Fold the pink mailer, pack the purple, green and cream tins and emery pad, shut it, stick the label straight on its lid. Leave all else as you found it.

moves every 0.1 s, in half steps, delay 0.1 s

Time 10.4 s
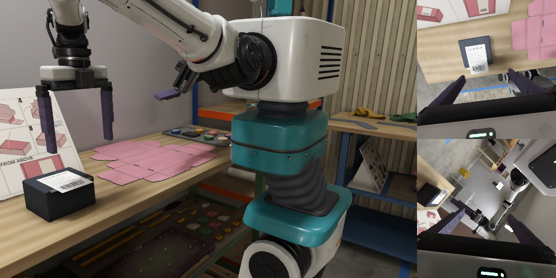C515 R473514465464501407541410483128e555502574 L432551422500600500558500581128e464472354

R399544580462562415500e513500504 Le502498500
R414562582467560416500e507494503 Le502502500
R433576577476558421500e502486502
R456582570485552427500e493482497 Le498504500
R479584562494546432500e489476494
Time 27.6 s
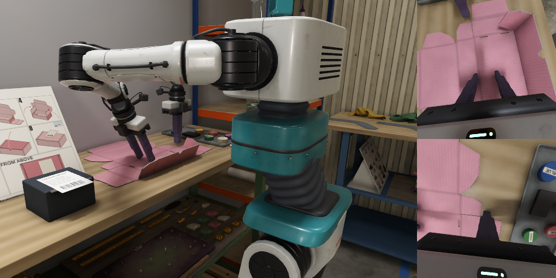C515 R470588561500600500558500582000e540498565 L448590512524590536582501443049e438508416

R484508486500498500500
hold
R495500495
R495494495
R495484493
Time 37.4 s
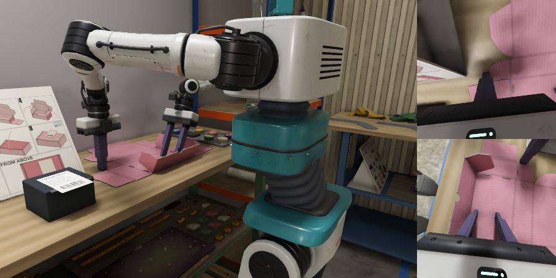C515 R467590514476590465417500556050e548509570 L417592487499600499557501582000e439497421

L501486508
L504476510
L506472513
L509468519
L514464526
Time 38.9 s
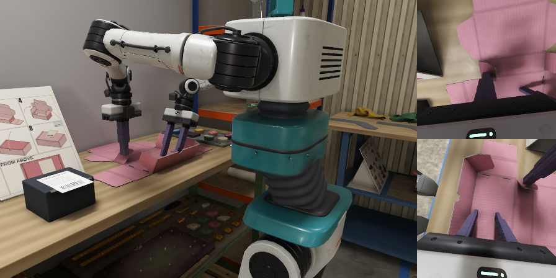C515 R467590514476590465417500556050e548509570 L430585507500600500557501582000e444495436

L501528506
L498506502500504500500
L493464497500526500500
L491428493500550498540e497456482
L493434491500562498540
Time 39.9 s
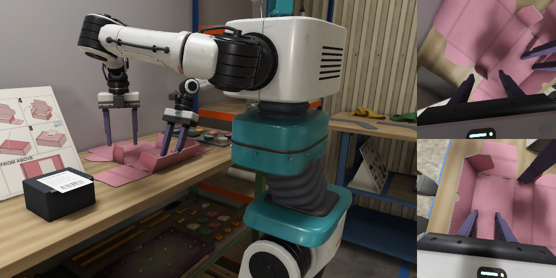C515 R467590514476590465417500556050e548509570 L429575504501600500599499515084e443492432

L494496489500572498500e496498490
L494504489499570496500
L495528491499566494500
L497552494499558492500
L497542496497534494500
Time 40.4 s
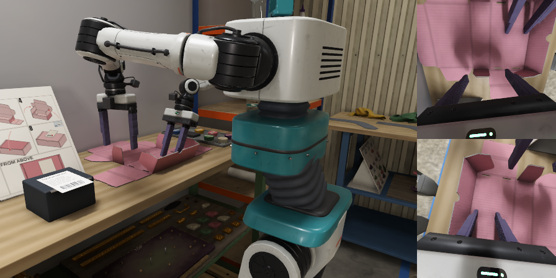C515 R467590514476590465417500556050e548509570 L428576501503600498590496456109e442494431

hold
hold
L498502502500500500500
hold
L498504500
L502516498500500498500
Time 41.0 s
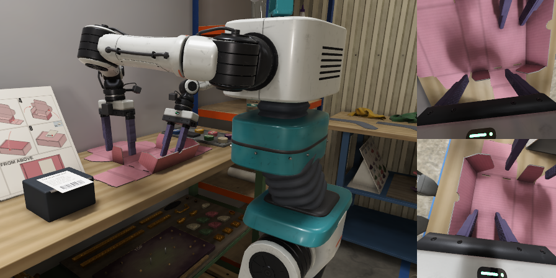C515 R467590514476590465417500556050e548509570 L429581500505600496582494443109e442498432

L505524495497500496500
L509516493497500494500
L513500492497500494500
L515480490495500491500
L522468486490500487500e505480505
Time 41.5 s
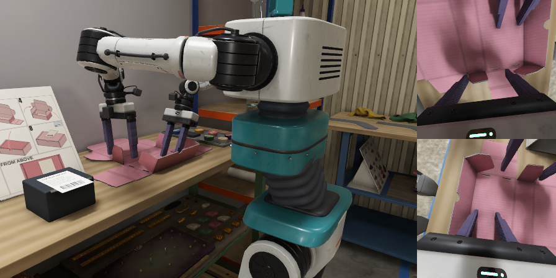C515 R467590514476590465417500556050e548509570 L431582499508599494582490443110e442499431

L529468481490500487500
L535474476
L540484472
L544494469497500496500
L542506471498500498500
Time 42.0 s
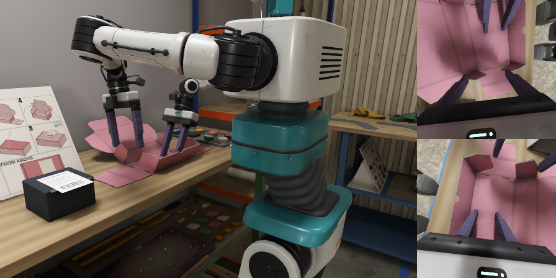C515 R467590514476590465417500555050e548509570 L438573494512599492581485444110e441494428

L538514472500500500500
L531520475500502498500
L525524480498502498500
L524528482498500500500
L522532482500500500500
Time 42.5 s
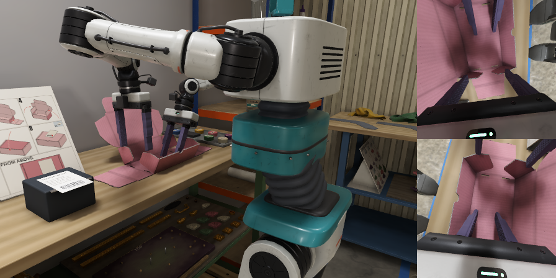C515 R467590514476590465417500555050e548509570 L445573489506600496582493443109e439491419

L514532486500500498500e497506494
L505532493498500498500e500502502
L492530501498500498500
L487532506498500498500
L490540502
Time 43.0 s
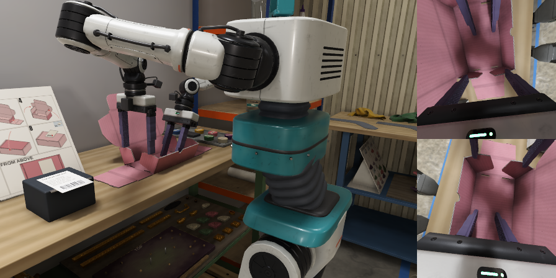C515 R467590514476590465417500555050e548509570 L446574489499600501582501443109e439489416

L501548496495502495467
L507550491
hold
hold
hold
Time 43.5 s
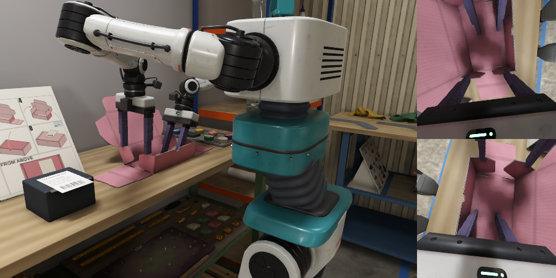C515 R467590514476590465417500555050e548509570 L445575490495600503582506444088e439489416

hold
hold
hold
hold
L499542494492500489493
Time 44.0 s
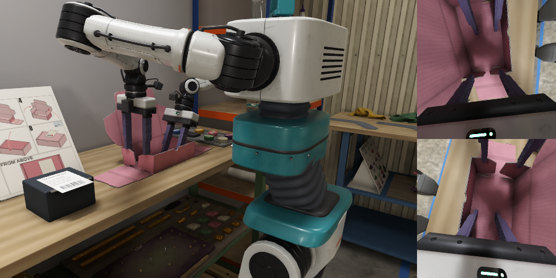C515 R467590514476590465417499555050e548509570 L446576489497600502582503443075e439489416

L501542492
L501542492492500489500
hold
L499538494493500491500
L499538494493500491500
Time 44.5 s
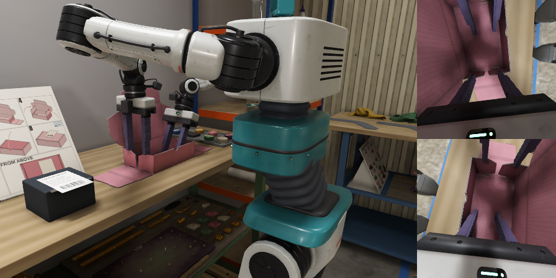C515 R467590514476590465417499555050e548509570 L446576489501600500582500443066e439490417

hold
hold
R505494505501504496460
R514458510503508493460
R517422520504520487460e516440510 Le499516506
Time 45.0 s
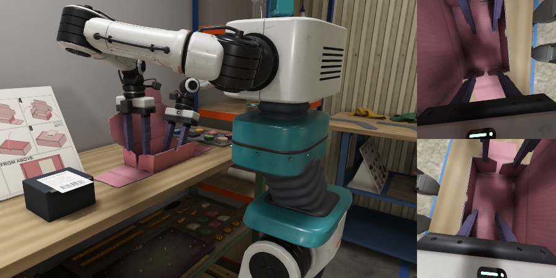C515 R469588515477591466418501557049e548509571 L447576489502600499582498443066e439490417

R527416532507534479462
R533438543506544475500
R535462553506552475500
R534484562505556477500
R530498564505556479500e528476508
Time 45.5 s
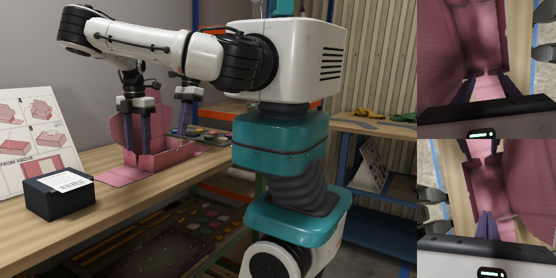C515 R478570525484596479446510584000e554494573 L447576489502600499582498443066e439490417

R531508566505558479500e528480508
R531512566505558481500e523488507
R531524568505558483500e523494507
R529534572506560485500e521500507
R528544575506560485500e519508507
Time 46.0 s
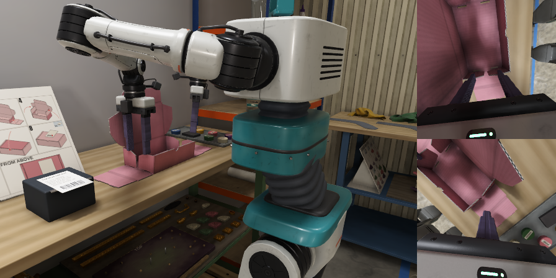C515 R487572542491599489495511599000e561490575 L447576489502600499582498443066e439490417

R528554577508560487500e515510506
R526560577508560489500
R524558573508554489500
R515538544505534493500
hold
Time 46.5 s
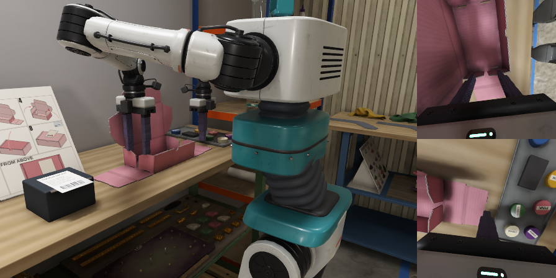C515 R496587563500600499553501585000e565494576 L447576489502600499582498443066e439490417

R496504501
hold
hold
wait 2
R494504503500500498500
R492506503
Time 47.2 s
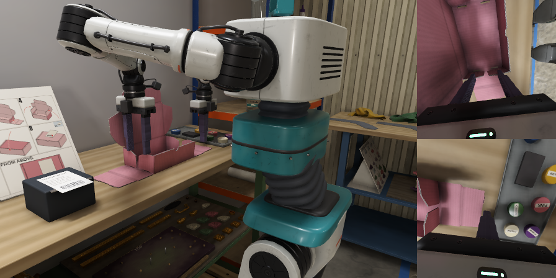C515 R496587563500600500554500584000e565494577 L447576489502600499582498443066e439490417

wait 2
R496504501
hold
R496512501
R496528503
R494534499
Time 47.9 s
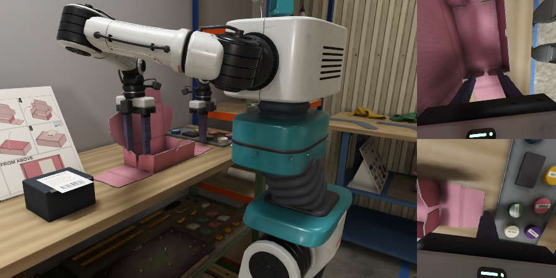C515 R496588563500600500555500584000e564495576 L447576489502600499582498443066e439490417

R486520490
R486508486
R488506490
R490502489
R490492489
